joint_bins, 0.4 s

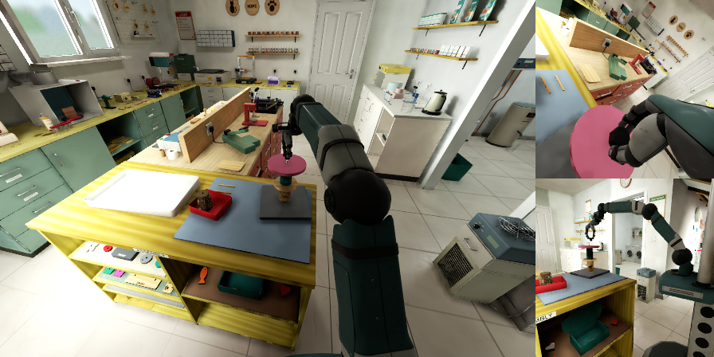R joints -6 32 56 55 0, 731 89 1160, -1 0 -100, 99 11 -1, 32, tips 15 22 124, 21 69 125, 4 70 125. Torso joints 569. Base. Head 0 36. Camera 28 173 1537, 81 0 -59, -1 -100 0

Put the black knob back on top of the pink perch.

129 145 109 131 128 47 128 128 128 128 128 128 128 128 128 128 128 128 128 128 128
